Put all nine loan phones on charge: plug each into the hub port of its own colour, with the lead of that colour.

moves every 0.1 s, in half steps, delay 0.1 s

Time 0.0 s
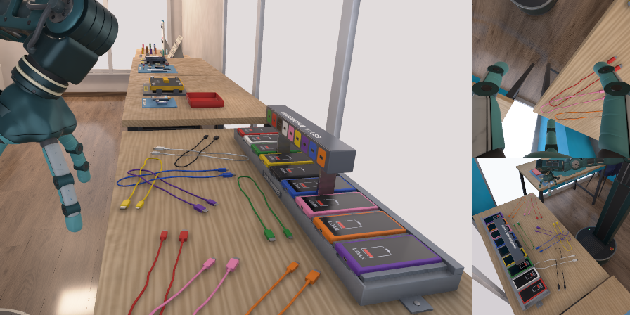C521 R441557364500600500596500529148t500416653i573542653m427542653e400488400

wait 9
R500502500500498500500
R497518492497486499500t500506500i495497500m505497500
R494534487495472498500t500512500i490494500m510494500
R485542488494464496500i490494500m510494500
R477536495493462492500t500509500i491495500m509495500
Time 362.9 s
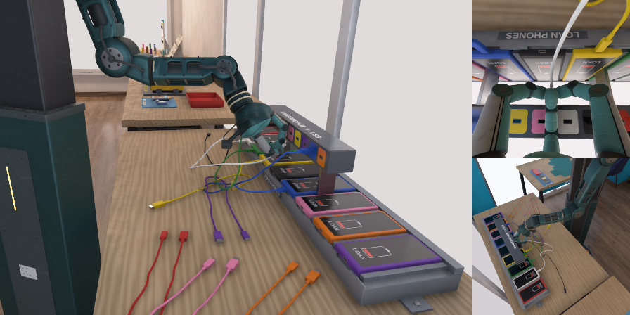C521 R539572470572568515514464592013t500487636i513508636m513492624e434521480

Rt501522482i474479470m494504509
Rt501519484i477480474m490507512
Rt501521482i475479471m493505509
Rt501523479i473478466m498503504
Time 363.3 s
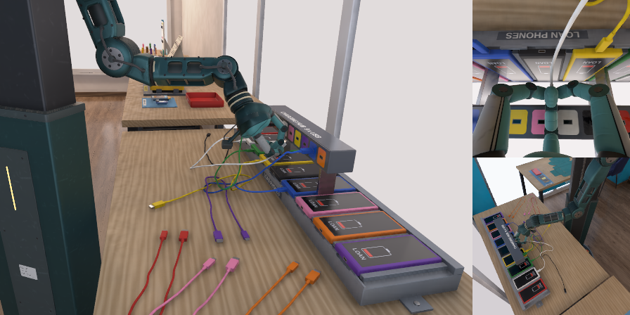C521 R538572470572568515515464592012t500487636i513508637m512493627e434521480

Rt501524478i472478464m499502503
Rt501524477i472478464m498502503
Rt501522481i475478469m494505508
Rt501519484i478479474m489508511
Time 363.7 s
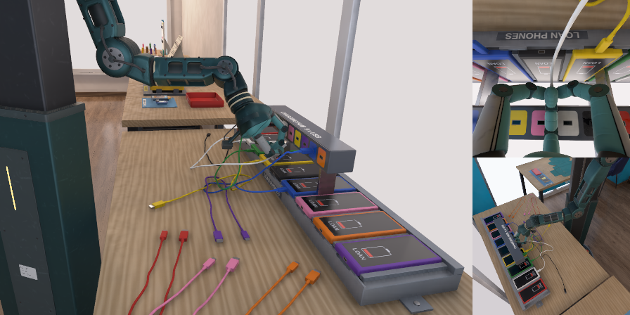C521 R539573470572568515515464592012t500487636i513508637m512493626e434521480

Rt501519485i479479475m487509513
R502500499t501518485i479479476m487509513
R504498499499502498500t501518485i480480476m487509513
R502496499t501518485i480480476m489508512
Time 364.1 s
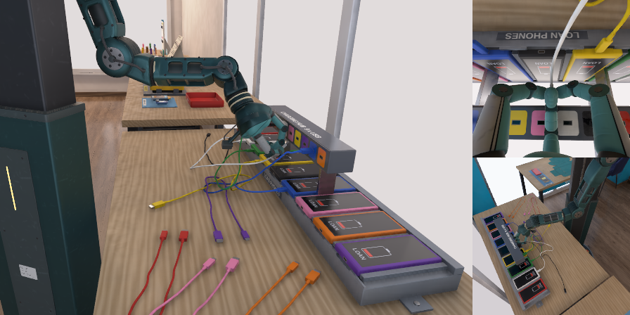C521 R539573470572568515515464592011t500486637i513508637m510494628e434521480

R500492500t501518485i480480476m490508511
R500488500t501519484i479480475m490508511
R502486499t501520482i477479472m493506510
R502486499t501522480i476478469m495505509
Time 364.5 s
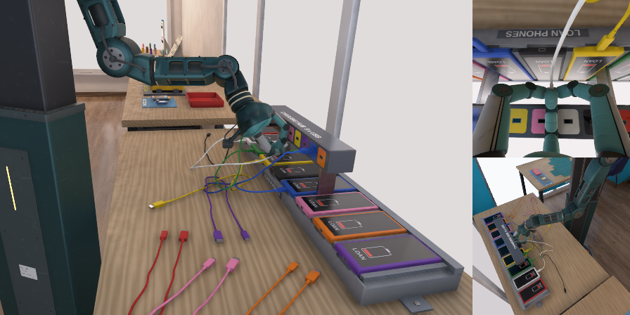C521 R539572470572568515515464592010t500486637i514508638m508495628e434521480

R502486499t501523479i475478467m496504509
R496490499t501523478i475478466m496505509
R489494498t501523478i475478466m495505510
R489496498t501523478i475478466m494506511
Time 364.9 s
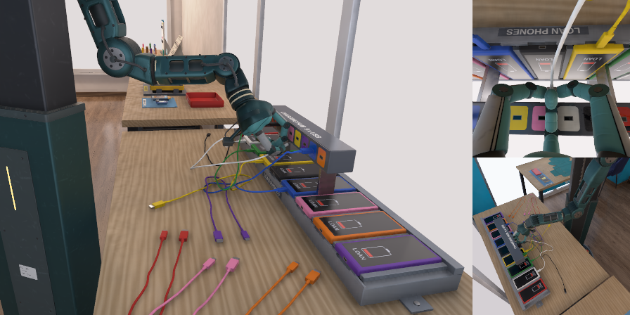C521 R539571470572568515515464592010t500486638i514508639m508495628e433521480

Rt501523478i475477466m494506511
Rt501523477i475477465m493506511
Rt501523477i475477465m493506511
Rt501523477i475477465m493506511
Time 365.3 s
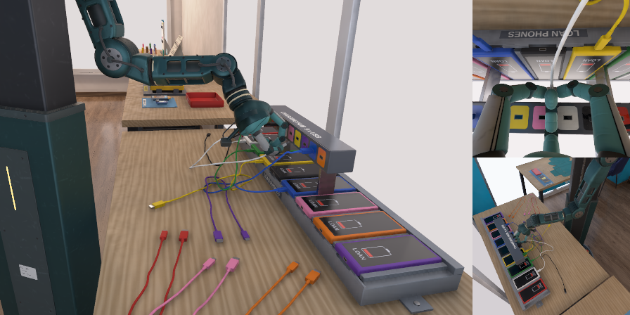C521 R538571470572568515515464592010t500486638i514508639m508495628e433521480

Rt501523477i475477465m493506511
Rt501523477i475477465m493506511
Rt501523477i475477465m493506511
Rt501523477i475477465m493506511
Rt501523477i475477465m493506511
R497496499t501523477i475477465m493506511
R498502501t501523477i475477465m493506511
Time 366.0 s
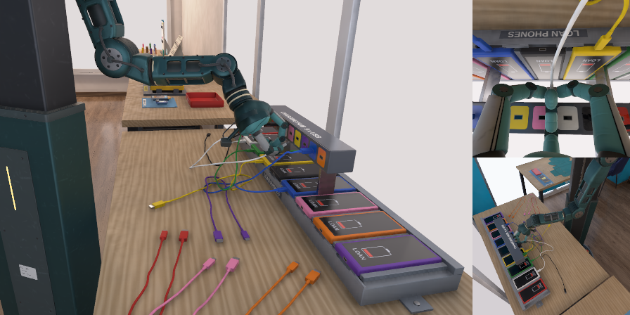C521 R538571470572568515515464592010t500486638i514508638m508495628e433521480

R498506501t501523477i475477465m493506511
R494506500t501522478i475477465m493506511
R490506497t501522478i475477465m493506511
R490504497t501522478i475477466m493506511
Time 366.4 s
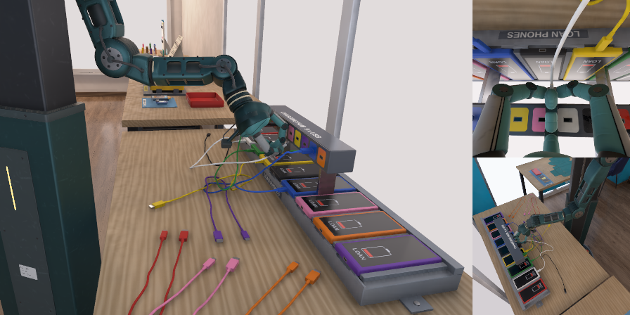C521 R538572470573567515515464592009t500486637i514508638m508495628e432521480

R491504499t501520481i478479470m492507511
Rt501517485i481481477m491507511
Rt501517485i481481477m491507511
Rt501517485i480481477m492507511
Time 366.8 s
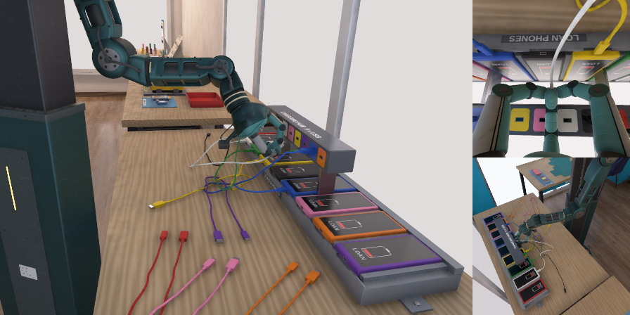C521 R537572469572567515515464592010t500486637i514508638m508495628e432521480

Rt501517485i480481477m492507511
Rt501517485i480481477m492507511
Rt501520482i477479471m492507510
Rt501521480i475479468m494506509
Rt501522480i476479469m494506510
Rt501522480i477479471m493506510
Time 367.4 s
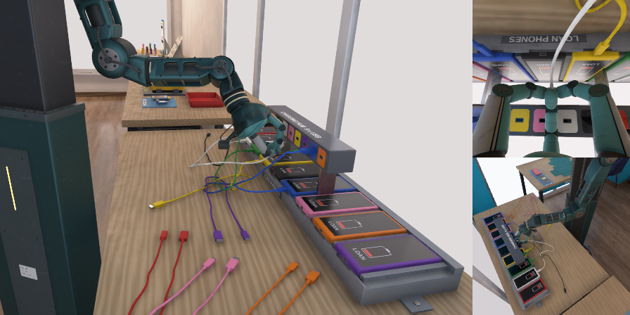C521 R536572469572568515515464592009t500486637i514508638m508495628e432521480

Rt501521480i477479471m493506510
Rt501521481i477479471m493507511
Rt501521480i477478470m492507511
Rt501521480i477478470m492507511
Rt501521480i477478470m492507511
Rt501520482i478479471m492507511
Rt501516486i481481478m491507510
Rt501514489i484484483m491507510
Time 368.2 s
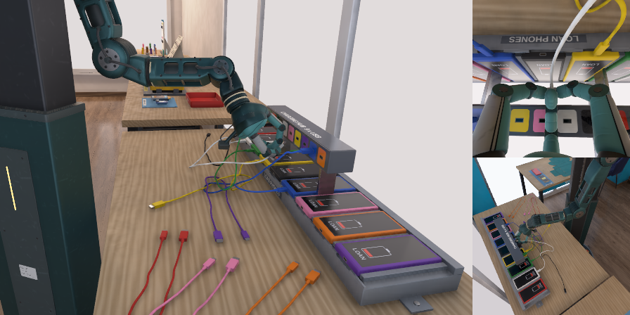C521 R536572469572568515515464592010t500486637i514508638m508495628e432521480

Rt501512491i486486486m491507510
Rt501511492i487487488m491507510
Rt501510493i488488489m491506509
Ri489489490m491506509
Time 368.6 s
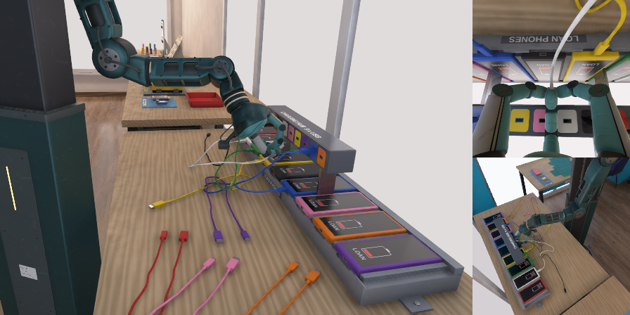C521 R536572469572568515515464592009t500485638i514508638m507496629e432521480

Rt500510493i489489490m492506508
Rt500509493i490489490m492505508
Ri490490491m493505508
Ri490490491m493505508
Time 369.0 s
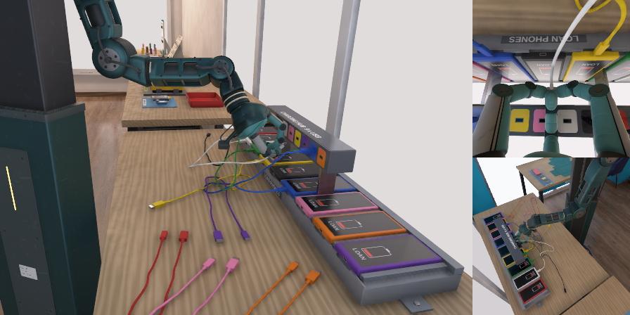C521 R536572469572568515515464592008t500485638i514508639m505497630e432521480

Ri490490491
Ri490490491
Rt500510492i488489489
Rt501515489i483485483m500501503
R500498500500498500500t501520483i476482474m506497496
Rt501521482i475482473m507497496
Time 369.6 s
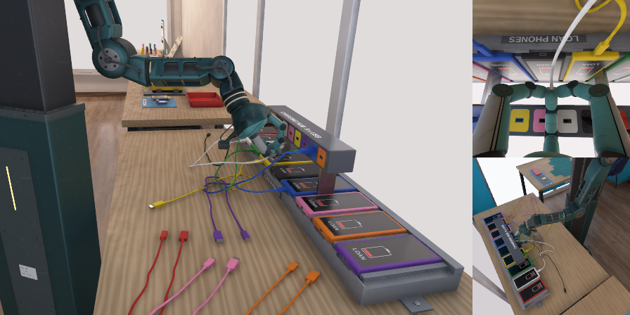C521 R536572469572568515515464592008t500485638i514508639m506497629e432521480

Rt501521482i475481472m505498497
Rt500519485i476483476m506496493
Rt500516488i480485481m501500498
Rt500514490i481486483m498501501
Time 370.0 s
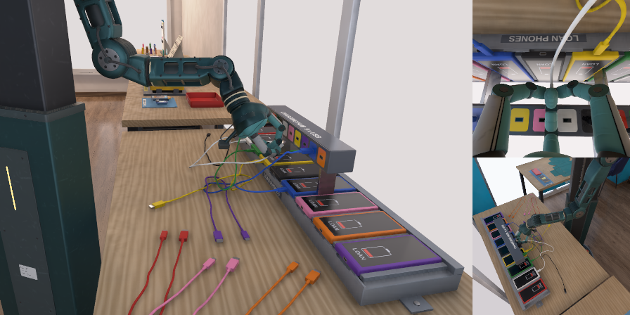C521 R536572469572568515514464592013t500486637i514508638m513493624e432521480

Ri481486483m496502504
Ri481486483
Ri481486483m499501501
Ri482486483
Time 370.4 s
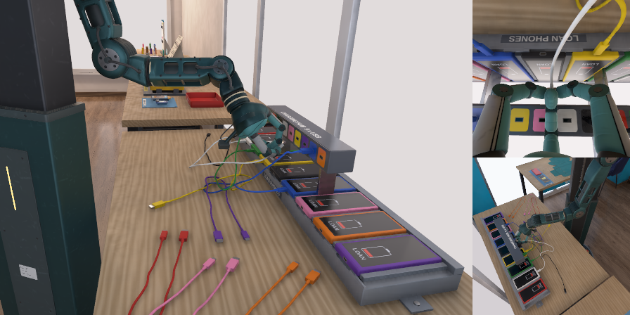C521 R536572469572568515514464592011t500486637i514508638m510494626e432521480

R502502499503500501500i482487484
R503506501t500514490i482487484m499501501
R507506502503500501500t500513491i483487485
R511504502i483487485
R511500500i483487485m499501501
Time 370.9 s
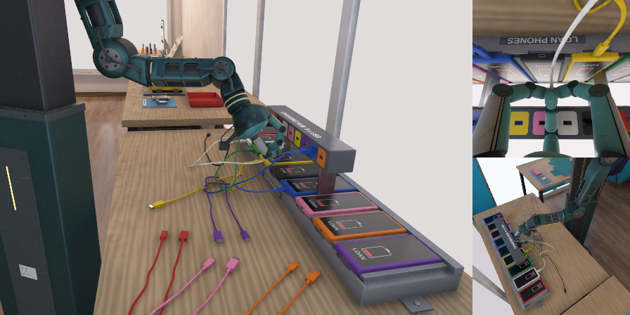C521 R537573470572568516515462592010t500486637i514508638m509495627e433521480

Ri483487485
Ri483487485
R498500501i483487485
Ri483487485
Ri483488485
R501498502i483488485
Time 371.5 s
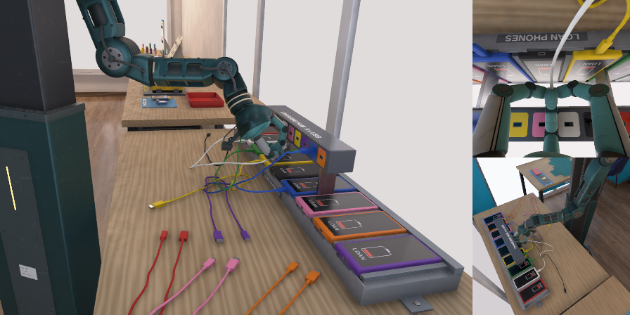C521 R538573470572568516515462592010t500486638i514508638m509495627e434521480

R503496501i483488485
R502492499i483488485
R499490498i483488485
R497488499i483488485
R500488500502502499500i483488485
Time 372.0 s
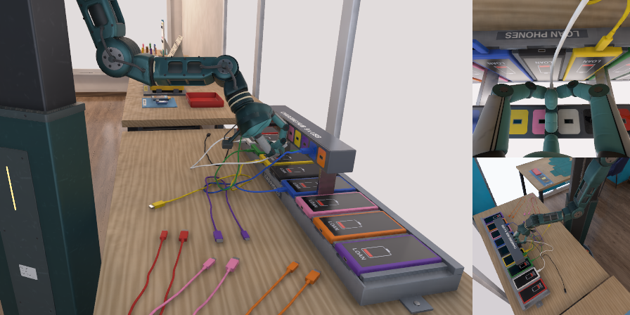C521 R538572470572568516515462592010t500486638i514508638m509495627e434521480

R503488501i482487484
R503486501t501515489i480485481m500500501
R500488500t501517486i477484477m502499498
R491494499t501519484i475483474m504498498
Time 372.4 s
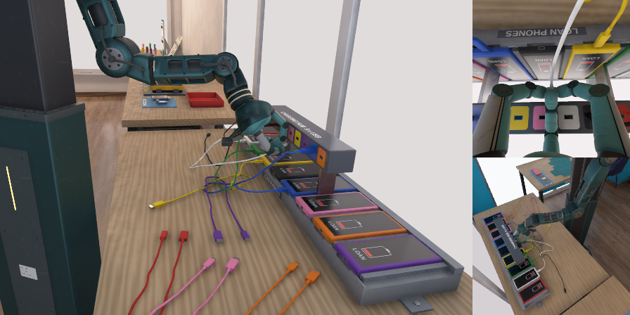C521 R539570470572568516515462591011t500486638i514508639m509495626e434521480

R482498496t501521481i473482470m504498498
R475494494499500503500t501523480i472481467m504498498
R475490496t501522481i473481469m502499499
R482496498t501519485i475484475m502499497
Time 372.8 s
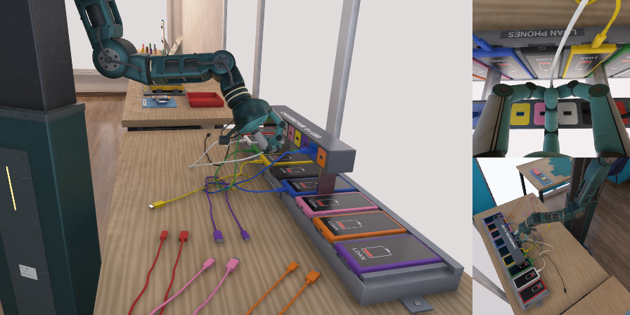C521 R535569469571568516516462591013t500487637i514508637m514492623e430522480

Rt501515489i479486481m498501502
Rt501512492i483488486m494504506
Rt501511493i484489487m493504507
Rt501512492i482488485
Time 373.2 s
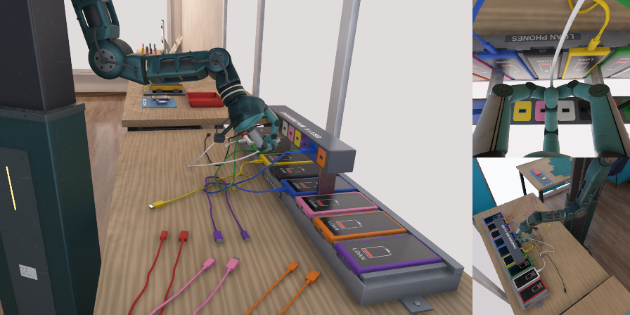C521 R534569469571569516516462591012t500486637i514508638m511493625e430522480

Rt501515489i480486481
R500492500498498507500t501519484i475483473m503498497
R501486502495498517500t501520484i474483472
R501476502492498526500i474483473
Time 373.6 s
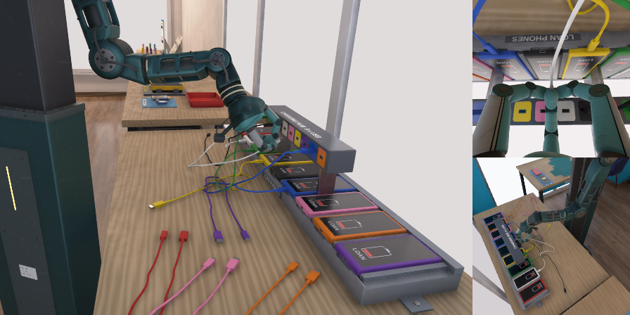C521 R534568469569571516516464592011t500486637i514508638m511494625e432521480

R501472502489498536500t501518486i474484474m503498497
R501470504489498536500t501515489i478486480m498501502
R499474509490498531500t501517488i476485477m499500501
R494484519493500523500t501515490i478486481m496502504
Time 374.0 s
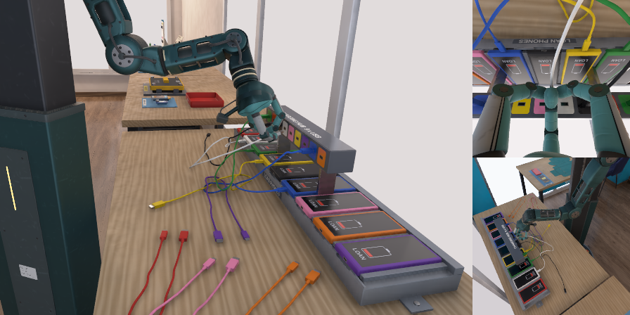C521 R533563469550586511522475594013t500486637i514508638m513493623e444517481

R493492530496500514500t501514491i479487482
R497502529499500509500t501514491i479487482
R500508519t501515489i479486480m497501503
R503508509t501517487i476485477m500500501
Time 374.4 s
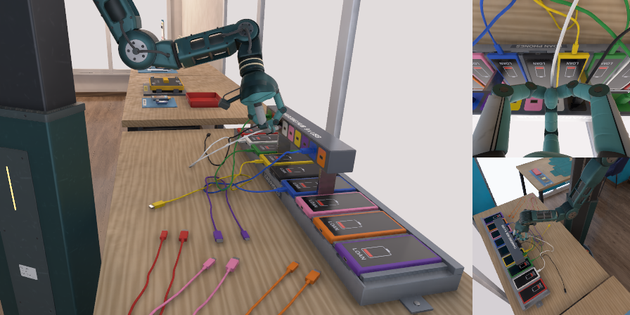C521 R532562474541591509524480595012t500486637i514508638m511494625e447516483

R501506504t500519485m505497494
hold
Rt500518486i476486478m503498496
Rt500515490i480488484m497502504
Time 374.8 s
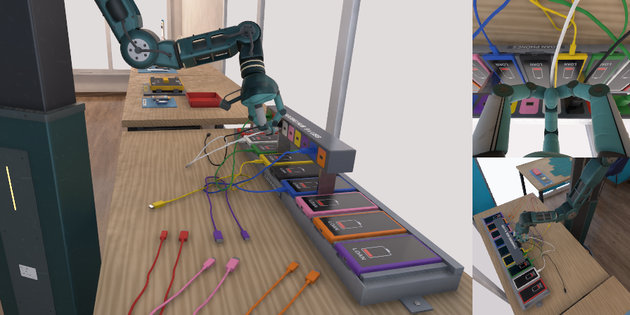C521 R532563475541591509524480595014t500487637i514508638m514492621e447516483

Rt500513491i481489486m494503507
hold
R504500499502500499500m497501503
R508502499504500501500t500516489i479488482m501499499
